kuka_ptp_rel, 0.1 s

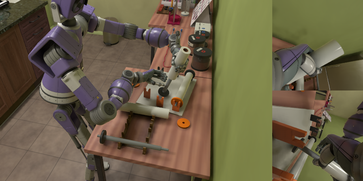R joints 51 27 -79 110 -27 -53 0, 490 36 124, 93 -19 -31, 21 98 4, 29, tips 15 26 124, 21 70 125, 4 70 125, -13 69 122. L joints 73 27 -60 61 136 -58 25, 546 -12 272, -48 -88 0, -83 45 34, 15, tips 15 -31 122, 21 -65 124, 5 -57 122, -13 -62 119. Torso joints 527. Base. Camera 409 -1053 954, -5 77 -64, 100 6 -1

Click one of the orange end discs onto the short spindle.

R: PTP_REL {A1 1.04, A2 2.63, A3 0.52, A4 3.46, A5 5.38, A6 -1.75, A7 0.71}
R: GRIP(58.3)
R: SET_thumb({thumb_x 0.0, thumb_y -6.0, thumb_z 0.1})
R: SET_index({index_x 0.0, index_y 5.7, index_z 0.0})
R: SET_middle({middle_x 0.0, middle_y 6.1, middle_z 0.0})
R: SET_ring({ring_x -0.4, ring_y 4.4, ring_z 0.4})
L: PTP_REL {A1 -0.18, A2 0.09, A3 0.06, A4 -0.05, A5 0.06, A6 -0.11, A7 -0.18}
L: GRIP(0.2)
